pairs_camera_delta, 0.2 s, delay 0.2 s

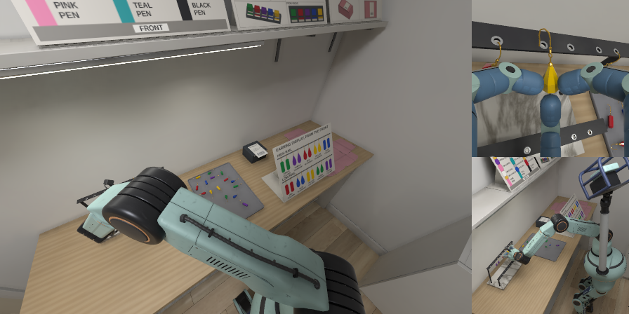R -425 126 709, -7 -32 94, 100 -5 6, 13, tips 0 -15 133, 13 8 133, -11 7 131. Base. Camera 739, 0 -72 -70

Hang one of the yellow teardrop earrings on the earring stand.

position x=+2 y=-3 z=+4 rotation rx=+0.0 ry=-0.1 rz=-0.1 grip=-3 thumb thumb_x=+0 thumb_y=+1 thumb_z=-1 index index_x=-2 index_y=-2 index_z=-2 middle middle_x=+0 middle_y=+0 middle_z=+0 | base forward=+0 left=+0 turn_left=+0.0
